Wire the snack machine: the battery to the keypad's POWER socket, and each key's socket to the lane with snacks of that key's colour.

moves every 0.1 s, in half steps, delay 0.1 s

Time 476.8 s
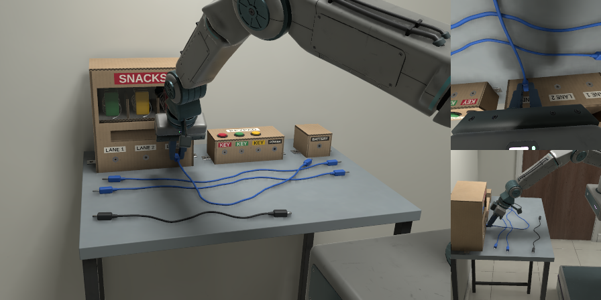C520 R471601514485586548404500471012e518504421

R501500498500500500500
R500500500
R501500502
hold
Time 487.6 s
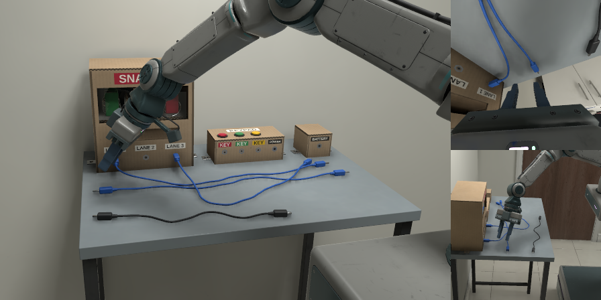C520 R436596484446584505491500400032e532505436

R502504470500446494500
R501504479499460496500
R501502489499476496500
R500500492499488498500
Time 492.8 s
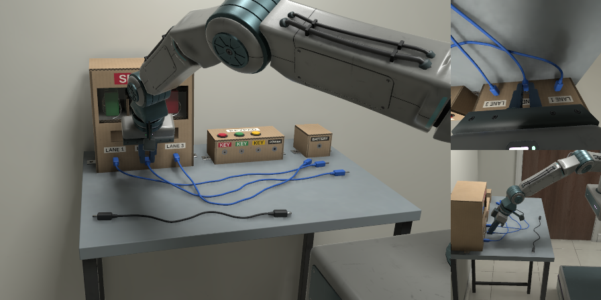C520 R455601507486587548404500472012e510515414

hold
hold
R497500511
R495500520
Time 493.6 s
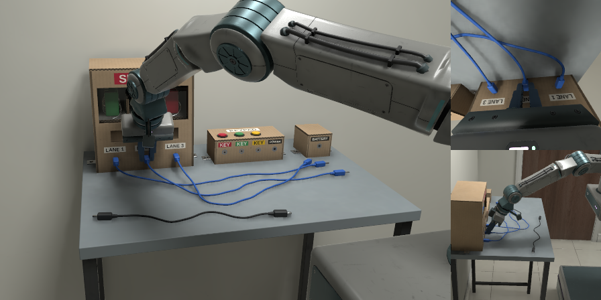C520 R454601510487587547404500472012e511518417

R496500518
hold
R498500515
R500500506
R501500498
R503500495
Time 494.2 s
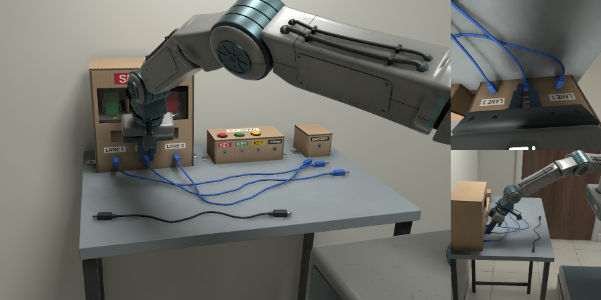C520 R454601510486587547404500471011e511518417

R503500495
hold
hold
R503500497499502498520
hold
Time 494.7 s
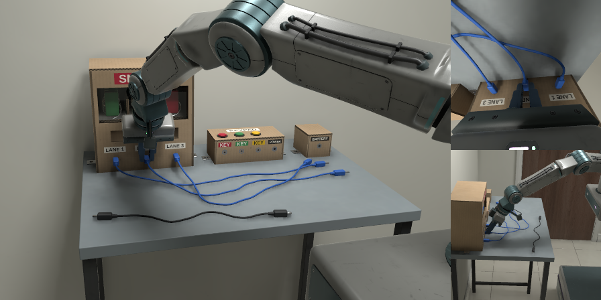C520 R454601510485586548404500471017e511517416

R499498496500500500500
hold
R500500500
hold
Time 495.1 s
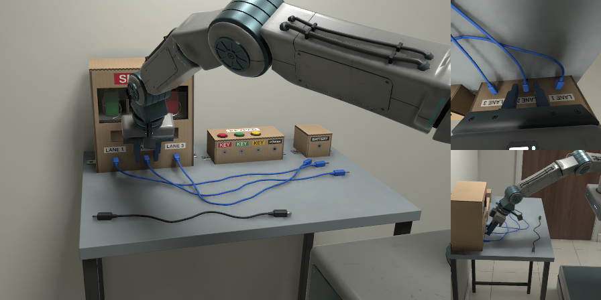C520 R454601509486587548404500472031e510516415

R502500501
hold
hold
R502490493500502500500
R507478488500504500500
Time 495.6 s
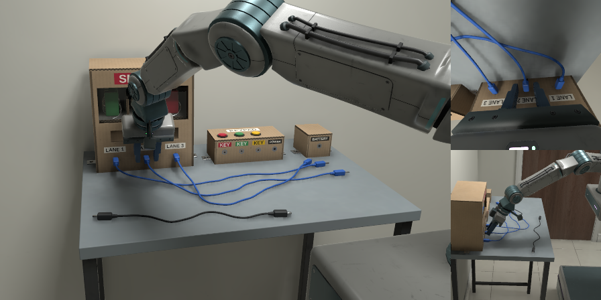C520 R454601509486587548404500472031e510515415

R523468485500510500500
R545468490500516500500
R576480506500522500500
R601492520500526500500
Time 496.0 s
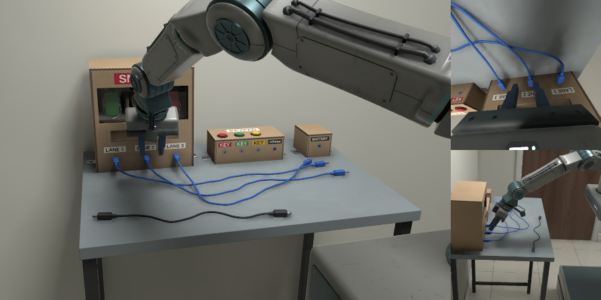C520 R461595507490586549402500480031e511506411

R616500530500526500500
R619502532500526500500e515476510
R621504531500526500500
R621502531499526498500
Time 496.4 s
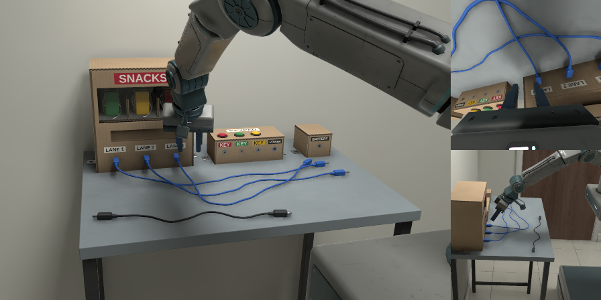C520 R483595512498586550400499498031e513501412

R621502531499528498500
R618502530500528500500
R618504530500526500500
R621504531500526500500
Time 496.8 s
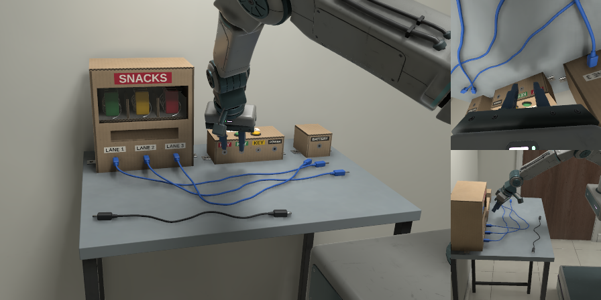C520 R509596519509587549402500518031e518498417

R620504529500526500500
R618502530500526500500
R616502530500526500500
R611502528500524500500
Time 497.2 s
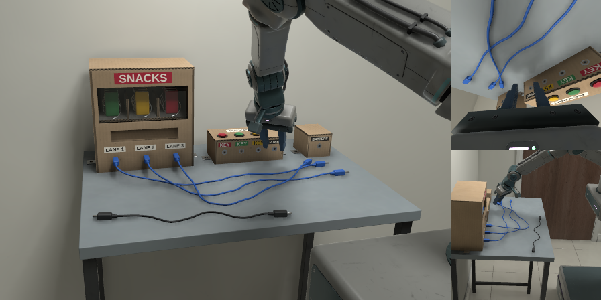C520 R535596526518587547407499537031e525497425

R584502520499518498500
R553500512499512498500
R524500506500506500500
hold
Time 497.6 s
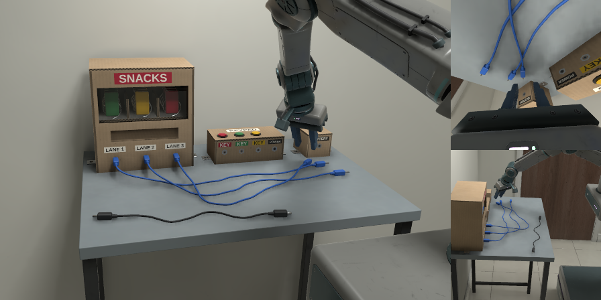C520 R553597530525587543413500549031e531498432

hold
hold
R500500500
R500502500500502500490
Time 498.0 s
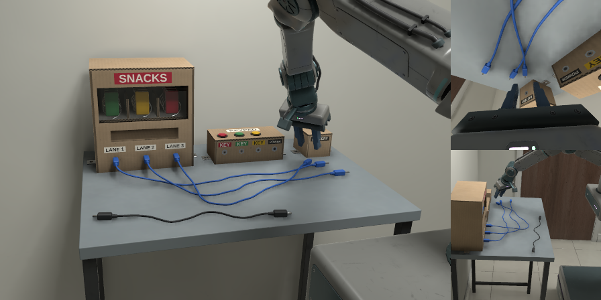C520 R554597531525587543414500550031e531498432

R498516501500504500500e488522501
R496532501500508500500
R496542501500508500500
R499542502500506500500
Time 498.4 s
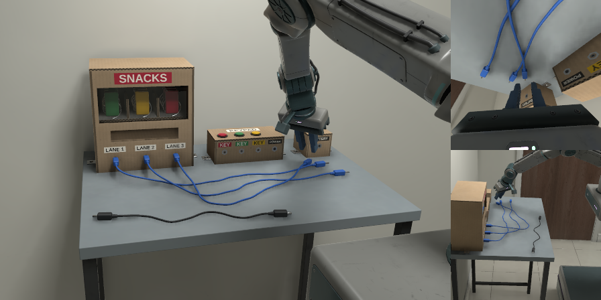C520 R554601531527587542416500554021e529504433

R500532500
R500520500
hold
hold
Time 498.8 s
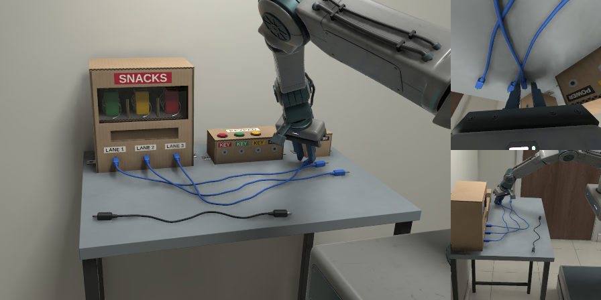C520 R554606531528586542417500555021e528508434

R500508500498500501478
hold
hold
R502508499
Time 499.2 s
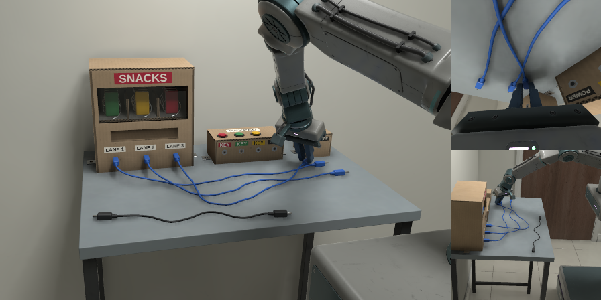C520 R553607531528587542417500555012e528508434

hold
hold
R502492499500498500500
R498476499500492500500
R482456495500480500500
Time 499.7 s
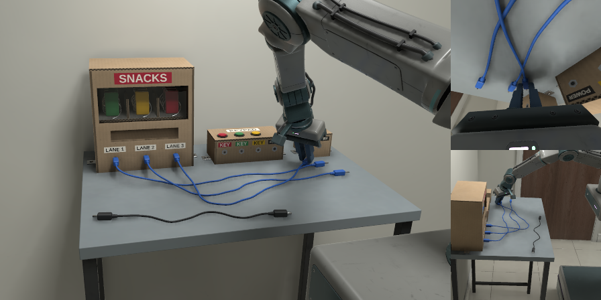C520 R553605531527587542415500553012e529505433

R461450486500468500500
R426462472500458500500
R394480461500454500500
R378490455500452500500
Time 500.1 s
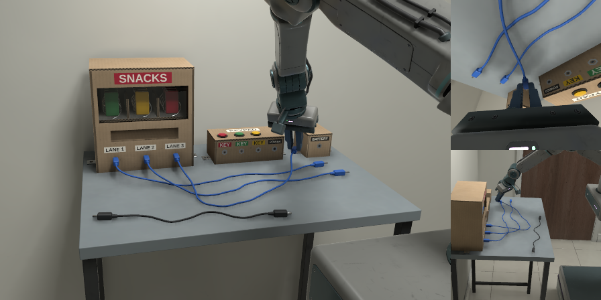C520 R542597527515586548405500531012e531495430

R375492451498452501500
R377494453498452501500
R385498457500454500500
R410510475501458502500
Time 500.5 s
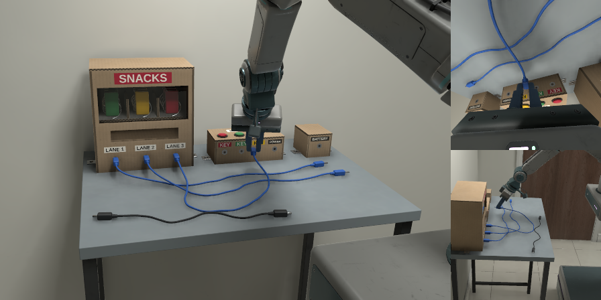C520 R515596516498587550400500495012e530487423

R442520493501462502500
R474522505499476502500
R491518506498490501500
R497510505500496500500
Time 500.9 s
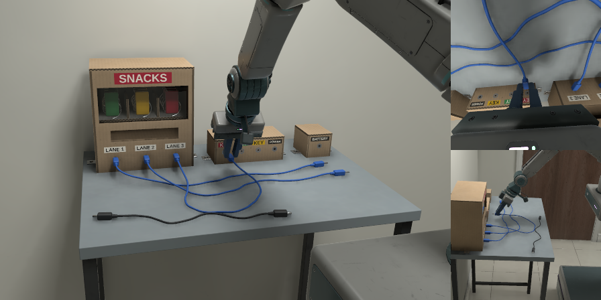C520 R504599514486587548404500473012e534487427

hold
hold
hold
R499500511
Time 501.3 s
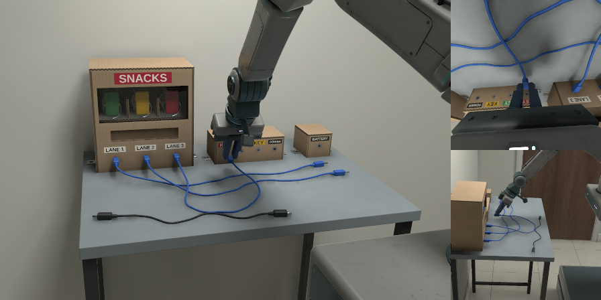C520 R504600515486587548404500472012e535488428

R498500521
R496500522
R495500518
R495498514
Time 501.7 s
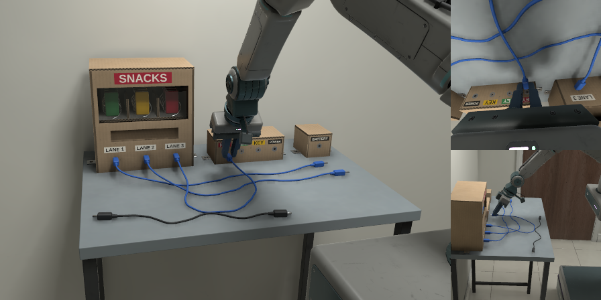C520 R503600519486587548404500472012e534490430

R497500513
R497500511
R496500509
R498500507
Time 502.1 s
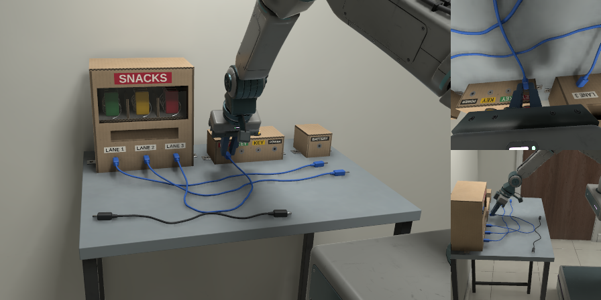C520 R502600521486587548404500472012e534492431

hold
hold
hold
R496500509
R495500518
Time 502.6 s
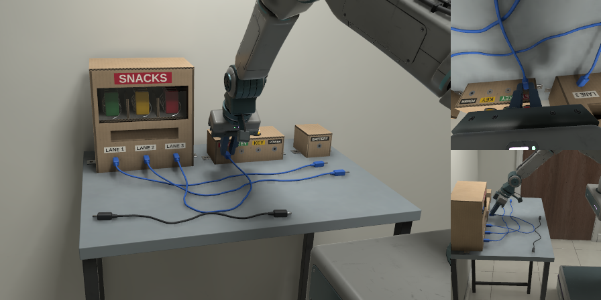C520 R502600522486587548404500472012e534492431

R494500522
R494500522
R495500518
hold
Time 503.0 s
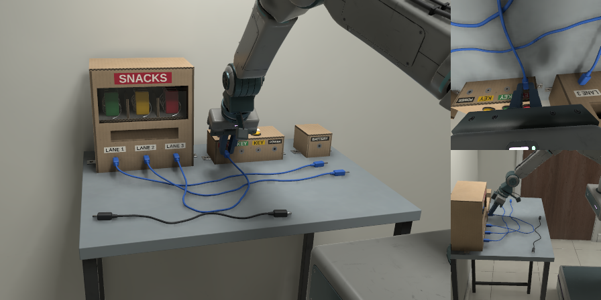C520 R501600523486588546404500472012e534495432

hold
R498500507
R501500498
R503500495
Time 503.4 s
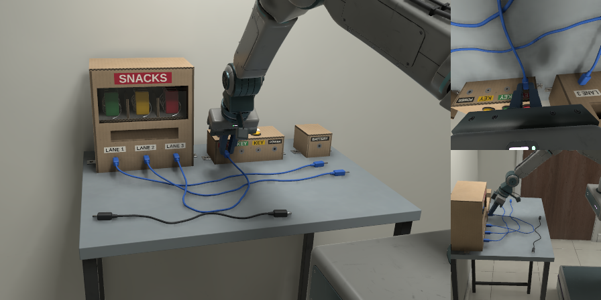C520 R501600523486587547404500472012e534494432

hold
hold
R501500498500500500520
hold
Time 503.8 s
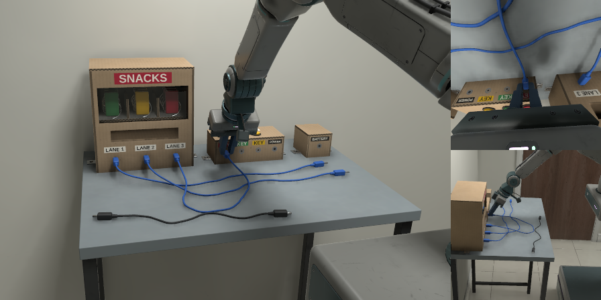C520 R501600523485586548404500472011e534493432

hold
hold
hold
hold
R502490493500504500500
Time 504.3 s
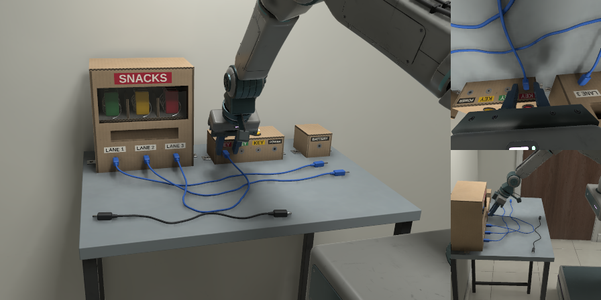C520 R502600523485586548404500472031e534493432

R507478488500508500500
R521470484500522500500
R539470485500540500500
R561480496499552498500
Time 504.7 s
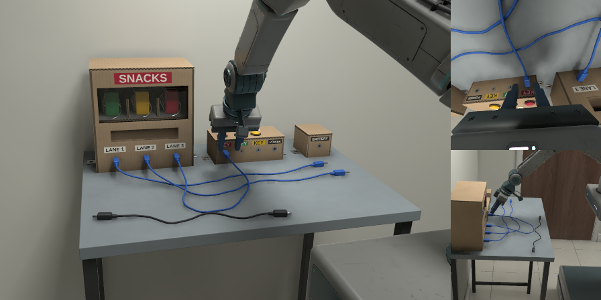C520 R505596520491586549401499484031e530490425

R581492507499558498500
R593504514500562500500
R595506515500562500500
R595506515499560498500e474552503
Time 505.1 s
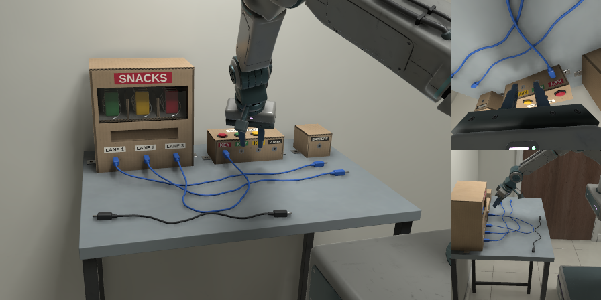C520 R520594522510587549402499522031e523494421

R595506515499560498500
R593506514500562500500
R595506513502562499500
R592506512502560499500
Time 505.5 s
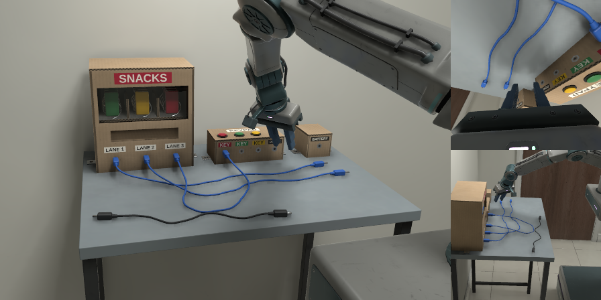C520 R543596525533587537426500568031e520508426

R588506511500556500500
R569504508500544500500
R547502506500530500500
R521500502500514500500
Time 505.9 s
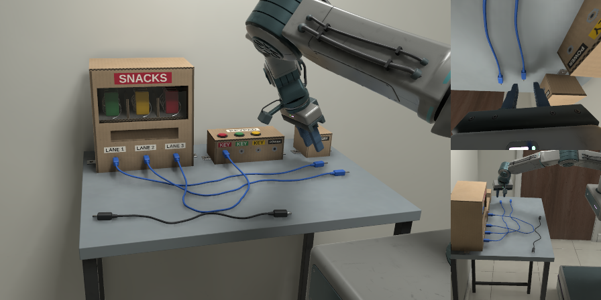C520 R559597527544587523454500589031e524514432

hold
hold
R500500500499500498500
hold
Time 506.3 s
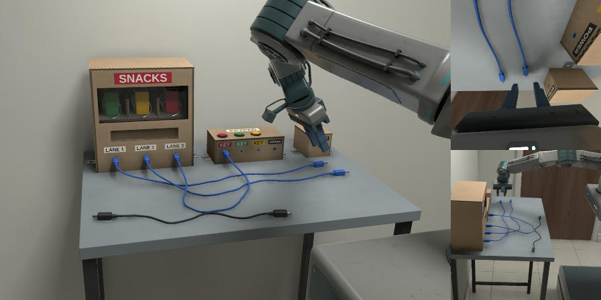C520 R561597528545587521459499591031e525515434

hold
R500518500
R500538500
R500550500
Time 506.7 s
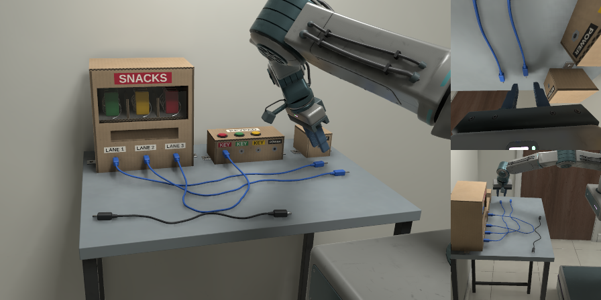C520 R561598528546586520459500591031e525516434

R500548500501500502500
R500536500
R500520500
R500508500
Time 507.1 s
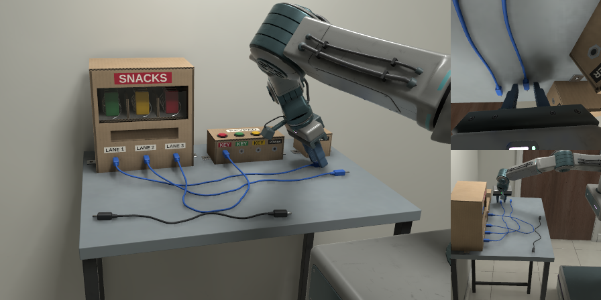C520 R561608528545587520460500591031e526522436

R500502500
R500502500500500500468
hold
hold
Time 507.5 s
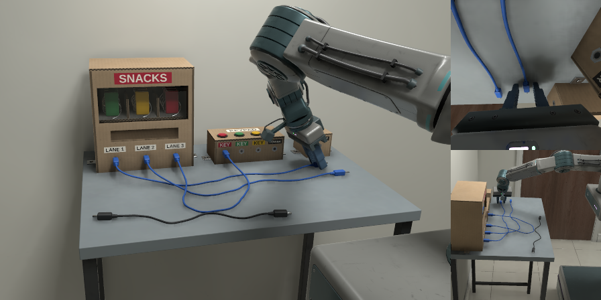C520 R561609528546587520460500591014e526522436

hold
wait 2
R501490502500498500500
R499478502500492500500
R494460500500480500500
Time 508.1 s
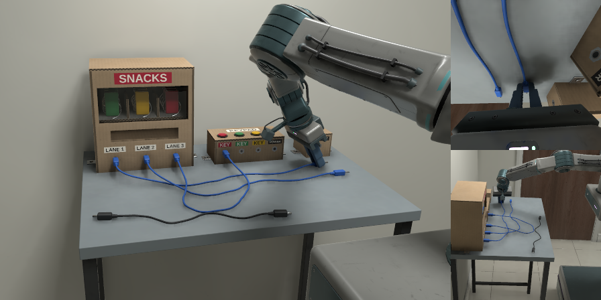C520 R561607528545587521458500591012e526522436

R482452496500466500500
R462460490500454500500e483438461
R442478485500446500500
R426490481500442500500
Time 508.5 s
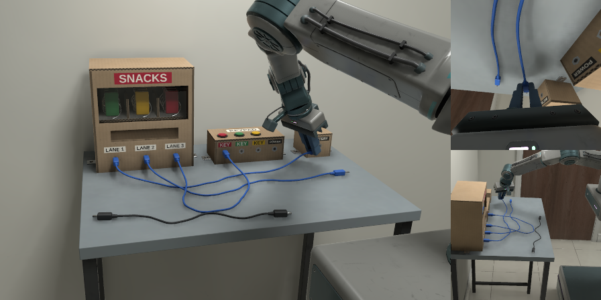C520 R553599526536587535431500572012e523507428

R420494480500442500500
R419496478500442500500
R419496477500442500500
R419496477498444501500
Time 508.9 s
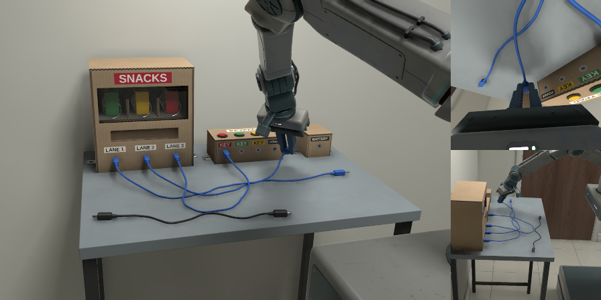C520 R538598522520586546408500540012e523498424

R419496478498444501500
R422500482499442502500
R429502484501442502500
R451512495500450500500
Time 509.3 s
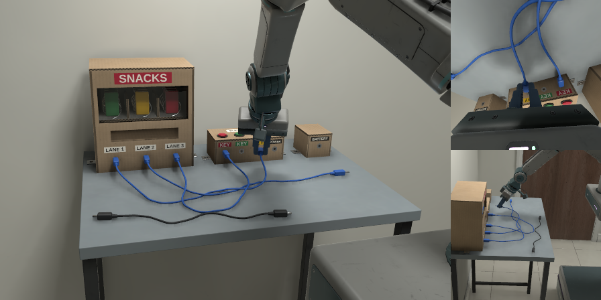C520 R521598517499587550400500498012e531488424

R468522505500460500500
R484524509499474502500
R496516507499488502500
R499508504
